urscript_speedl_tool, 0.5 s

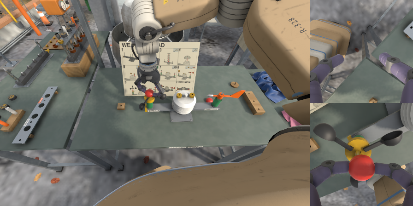R -22 425 358, 0 100 -2, 89 -1 -46, 29, tips 0 -23 129, 0 23 128. L -490 347 59, 0 100 0, -67 0 74, 56, tips 0 37 146, 0 -36 146. Base. Camera 599, 0 81 59, 100 0 0

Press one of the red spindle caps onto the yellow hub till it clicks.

speedl(in_tool([0.012, -0.007, 0.006, 0.01, 0.00, 0.02]), a=5) # right
rq_move(226) # right
set_thumb([0.000, 0.000, 0.000]) # right
set_index([0.000, 0.000, 0.000]) # right
speedl(in_tool([0.001, -0.001, 0.000, 0.00, 0.00, 0.00]), a=5) # left
rq_move(140) # left
set_thumb([0.000, 0.000, 0.000]) # left
set_index([0.000, 0.000, 0.000]) # left
set_base([0.000, 0.000, 0.000])
